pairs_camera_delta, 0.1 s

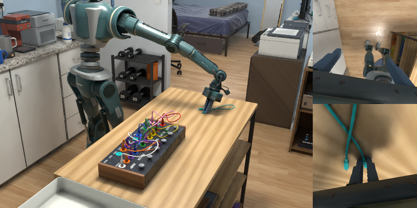R 277 37 1902, -33 92 20, 50 35 -79, 11. L -345 -676 2388, 0 91 41, 74 28 -61, 110. Base. Camera 1621, 1 -91 -41

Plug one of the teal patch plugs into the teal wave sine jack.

R: position x=+0 y=-8 z=-2 rotation rx=+0.0 ry=-0.5 rz=-0.2 grip=-11 | L: position x=+1 y=+0 z=-1 rotation rx=+0.1 ry=+0.0 rz=+0.1
